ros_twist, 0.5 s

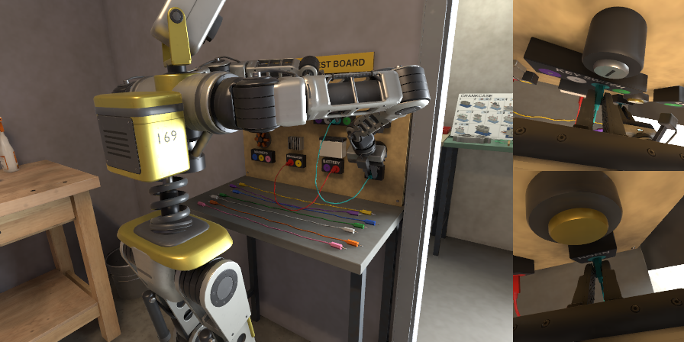R 601 -249 120, 57 0 -82, 1 -100 0, 12. L 596 -110 300, 58 -13 -80, 2 -98 17, 13. Base. Camera -416 -600 461, 73 62 -29, 63 -77 -5

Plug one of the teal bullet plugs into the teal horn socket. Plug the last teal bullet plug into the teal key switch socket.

right_twist: {linear: {x: 0.000, y: 0.000, z: 0.002}, angular: {x: 0.00, y: 0.00, z: -0.01}}
right_gripper: {position: 0.027}
left_twist: {linear: {x: 0.005, y: 0.002, z: 0.000}, angular: {x: 0.00, y: -0.01, z: 0.00}}
left_gripper: {position: 0.028}
cmd_vel: {linear: {x: 0.000, y: 0.000}, angular: {z: 0.000}}
